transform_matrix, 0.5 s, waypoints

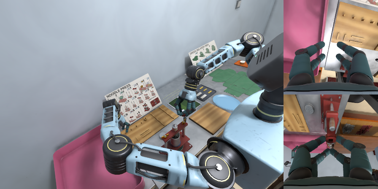R 349 37 285, -9 52 -85, -99 -12 3, 21, tips 19 -18 130, 19 19 130, -19 3 129, -19 -7 129. L 564 329 175, 0 0 -100, 18 -98 0, 28, tips 18 22 131, 19 -22 131, -19 -23 131, -19 23 131. Base. Camera 11 429 832, 70 -37 -61, -57 -80 -17
right matrix: 0.090 -0.992 -0.089 0.349 -0.847 -0.123 0.517 0.037 -0.524 0.029 -0.851 0.285; gripper: 0.021; thumb: 0.019 -0.018 0.130; index: 0.019 0.019 0.130; middle: -0.019 0.003 0.129; ring: -0.019 -0.007 0.129
left matrix: 0.984 0.176 0.003 0.564 0.176 -0.984 0.000 0.329 0.003 0.001 -1.000 0.175; gripper: 0.028; thumb: 0.018 0.022 0.131; index: 0.019 -0.022 0.131; middle: -0.019 -0.023 0.131; ring: -0.019 0.023 0.131
base: 0.000 0.000 0.000

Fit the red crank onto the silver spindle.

right matrix: -0.021 -0.999 -0.029 0.339 -0.863 0.003 0.505 0.115 -0.504 0.036 -0.863 0.299; gripper: 0.007; thumb: 0.019 -0.002 0.123; index: 0.020 -0.008 0.117; middle: -0.019 -0.019 0.114; ring: -0.019 0.016 0.115
left matrix: 0.984 0.176 0.004 0.564 0.176 -0.984 -0.001 0.330 0.004 0.002 -1.000 0.175; gripper: 0.029; middle: -0.019 -0.022 0.131
